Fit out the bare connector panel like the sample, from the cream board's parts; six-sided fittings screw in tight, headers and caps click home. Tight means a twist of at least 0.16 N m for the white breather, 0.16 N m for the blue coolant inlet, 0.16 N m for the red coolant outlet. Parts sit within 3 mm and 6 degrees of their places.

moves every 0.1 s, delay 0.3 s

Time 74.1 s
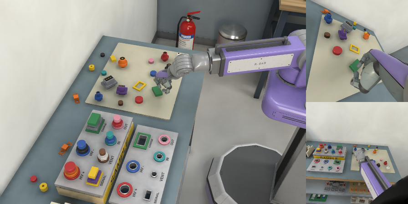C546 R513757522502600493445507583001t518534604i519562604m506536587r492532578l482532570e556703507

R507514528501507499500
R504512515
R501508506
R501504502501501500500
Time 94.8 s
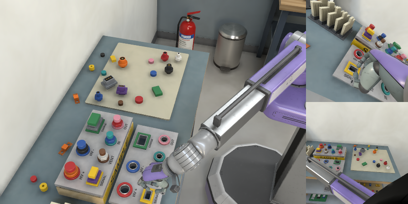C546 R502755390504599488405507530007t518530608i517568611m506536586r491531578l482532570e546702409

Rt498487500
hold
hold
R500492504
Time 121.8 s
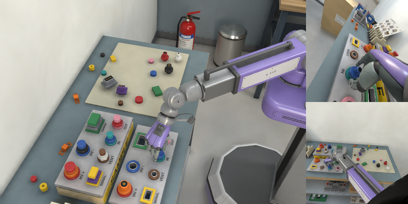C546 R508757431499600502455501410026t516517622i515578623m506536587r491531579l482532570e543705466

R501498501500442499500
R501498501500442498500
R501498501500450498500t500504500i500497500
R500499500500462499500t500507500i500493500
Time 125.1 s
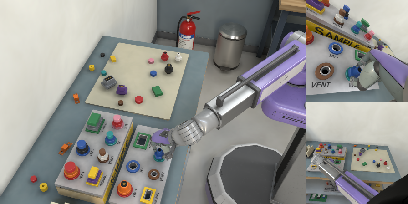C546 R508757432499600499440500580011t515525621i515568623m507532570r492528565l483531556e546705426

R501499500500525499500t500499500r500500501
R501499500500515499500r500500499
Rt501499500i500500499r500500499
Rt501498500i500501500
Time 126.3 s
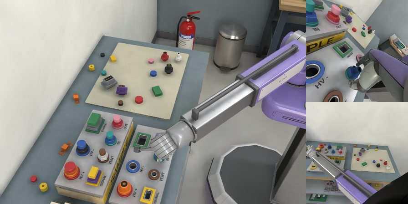C546 R508757431500600500509500600024t515517622i515579623m507533581r491530574l482531565e530705419

R501499501500462500500m500501502l500501503
R501499501500451500500
R501499501500444501500
R501499501500442501500l500500501
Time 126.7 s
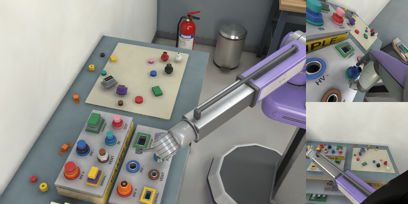C546 R508757431500600500495500600025t515517622i515579623m506535585r491531577l482532568e533705420

R501499501500441501500
R500499501499442501500
R500499501499441500500
R500499501499441500500
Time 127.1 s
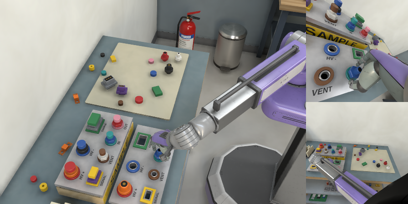C546 R508757431501600501428500569026t515517622i515579623m506536586r491531578l482532570e550705431

R500499501499442501500
R500499501498444501500
R500498501498444500500
R500498501499443500500
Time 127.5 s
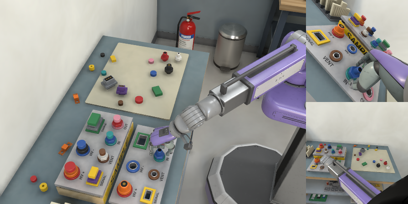C546 R508758431501600501402501482026t515517622i515579623m506536587r491531578l482532570e555705455

R500498500499442500500
R500499500498442500500
R500499500498442499500
R500499501499441499500
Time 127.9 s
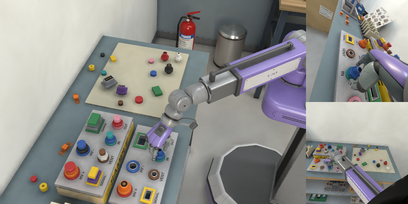C546 R508757431500600502436501423026t515517622i515578623m506536587r491531578l482532570e546705465

R501499500500442499500
R501498500500441499500
R501498501500445498500t500501500
R501498501500453498500t500505500i500496500
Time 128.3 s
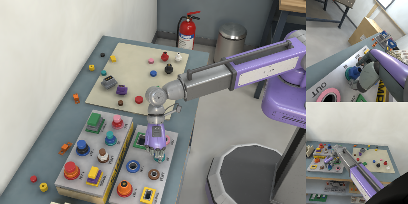C546 R508757431499600501514501401026t515517622i515578623m506536587r491531578l482532570e525705467

R501499501500465499500t500508500i500492500
R501499501501479499500t500499500i500498500
R501499500501489499500t501508499i501492499m500500499r500500498l501500499
Rt502517496i502484497m500498496r500499496l501499497
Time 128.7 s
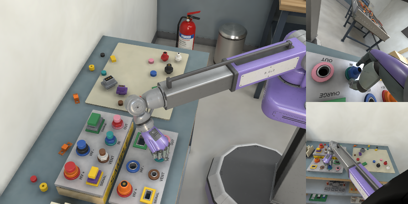C546 R508757431499600500579501438024t515518622i515578623m506536587r491531578l482532570e508705455

Rt503525493i503477495m500498496r500499496l502499496
R501498501500500500500t502523493m500498496r500499496l502499496
Rm500498496r500499496l502500496
R501499501500505500500m500499496r500499496l501500496
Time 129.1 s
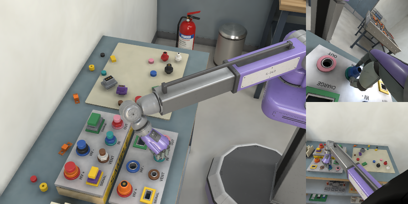C546 R508757431500600500590500456014t515523622i516569623m506535585r491531577l482532569e505706450

R501499501500520500500m500499496r500499496l501499496
R501499501500537500500i502480495m500499496r500499496l501499496
R501499500500550501500m500499496r500499496
R501499500500555501500m501499496r500499496l500500498
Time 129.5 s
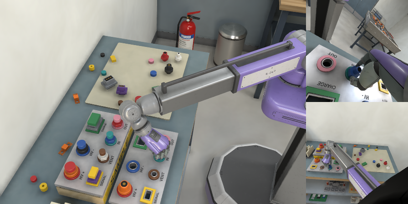C546 R508757431500600500589500454011t515525622i516569623m506533580r492530572l483531563e505706451

R501499501499558501500t504522493m501499496r500499496
R501499501499559501500
R501499501499558501500m500500497r500500497l500501499
R501499501499559501500
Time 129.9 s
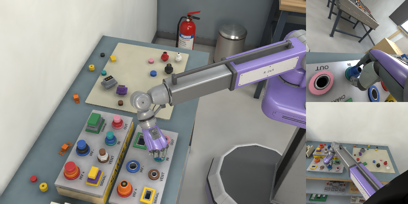C546 R508757431500600501544501410011t514525622i516568623m507532575r492528568l484530559e516705463

R501499501500559501500
R501499501500558501500m500501498r500501498
R502499501500557502500
R502499500500556502500
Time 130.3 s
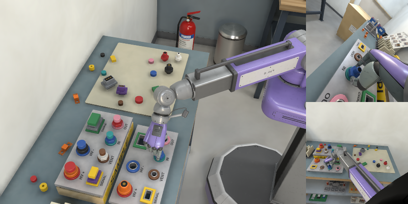C546 R508758431501600501463501407010t514525622i516569623m507532571r492528565l483531557e538705468

R501499500501557501500
R501499500501558501500
R501499500501558501500
R501499500501559501500
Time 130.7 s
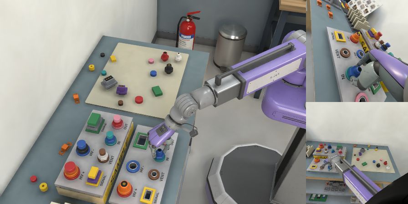C546 R508758431501600500407501464010t514526622i516569623m507532570r492529565l483531557e554705458

R501499501501559501500t505520493r500500498
R501499500501559500500
R501499500501560500500
R501499500501557499500t503515496i502485497r500500499
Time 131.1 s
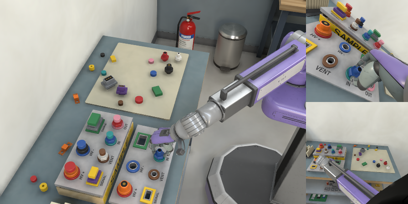C546 R508758431500600499410501544010t514525622i516569623m507533570r492529564l483531557e555705438

R501499500501547499500t500504499i500496499r499500500
R500498500501535499500t499500500i500501500r500500501
R501498500500522499500t500499500r500500501
R501499501500512499500r500500499
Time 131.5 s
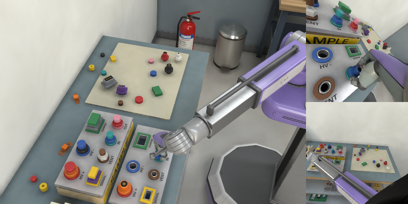C546 R508758431499600499472500596011t515525622i516569623m507533570r492529564l483531557e540706422

Rt501499500i499500500r500500499
Rt501497500i500503500
R501499501500500500500t501492500i500507500m500500503r500500503l500500502
Rt500494500m499502511r500499505l500500509
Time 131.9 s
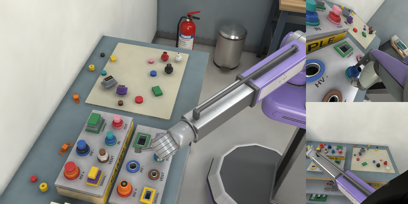C546 R509758431500600500508500600014t514523622i516572623m507533570r492529565l483531557e530706419

Ri500503500m499502513r499501508l500500506
R500499500m499502511l500500506
Rm500502507r499501504l500502507
R501499501500495500500m500501503r500501503
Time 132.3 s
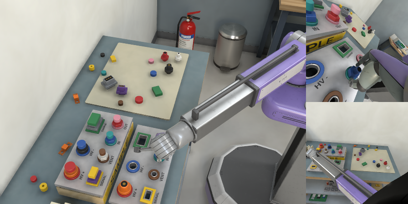C546 R509758431500600500509500600024t515517622i516578623m507533577r493528569l483531562e530706419

R501499501500481500500m500501502r500501503l500501505
R501499501500465500500r500501502
R500499502500453500500m500501501
R500499501500445500500m500501501r500501500l500501501
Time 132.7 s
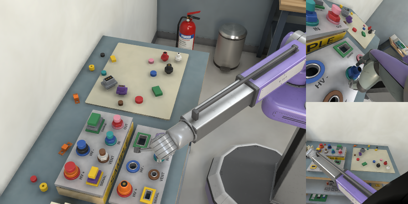C546 R508758431500600500503500600025t515516622i516578623m506535585r492530576l482532568e533706419

R501499501500442501500
R501499501499441501500
R501499501499441501500
R500499500499441501500
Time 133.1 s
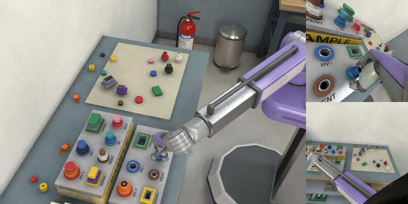C546 R508758431501600500439500580026t515516622i516578623m506536586r492531578l482532570e549706430

R500499500499441501500
R500498501499442501500
R500498501499443501500
R500498501499444500500
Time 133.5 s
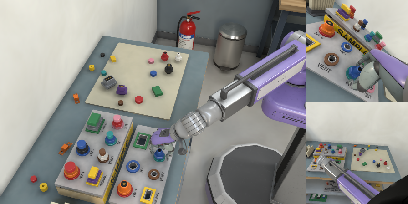C546 R508758431501600501402501518026t515516622i516578623m506536587r492532578l482532570e556705444

R500499501499443500500
R500499501498442500500
R500498500498441499500
R500498500499441499500
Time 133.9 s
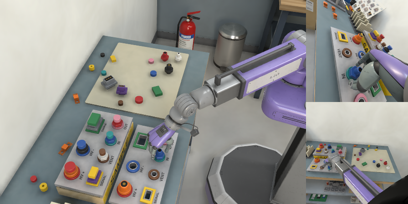C546 R508758431500600502419501441026t515516622i516578623m506536587r492532578l482532570e551705461

R500498500499441499500
R500499501499441499500
R501499501500442499500
R501499500500443498500t500501500i499498500
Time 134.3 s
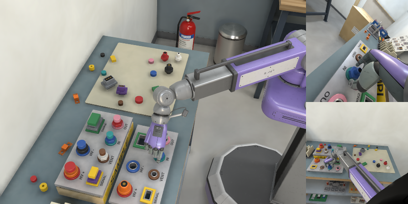C546 R508758431499600501500501400026t515516622i516578623m506536587r492532578l482532570e526705467

R501498500500451498500t500504500i499495500
R500498500500463499500t500508500
R501498501500477499500t500509500i500495500
R501499501501488499500t500503500i500495500
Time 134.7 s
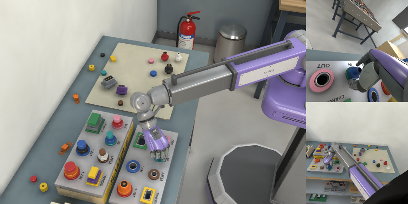C546 R508758431499600500573501431025t515517622i515577623m506536587r492532578l482532570e509706455

R501499501501495499500i500497500
R501499500500498500500t501507498i501492499m500499498r500499498l501500499
Rt502516495i503484496m500498496r500499496l501499496
R501499501500500500500t502521493i503479495m500498496l502499496
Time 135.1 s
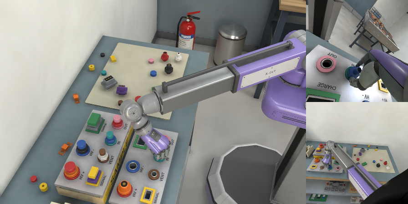C546 R508758431500600500589500455016t515523622i515571623m506536587r492532578l482532570e505706451

R501498501500503500500m500498496r500499496l502499496
R501498501500517500500t501522493i503479495m500498496r500499496l501499496
R501499501500534500500m500499496r500499496l501499496
R501499501500548500500m500499496r500499496l501499496
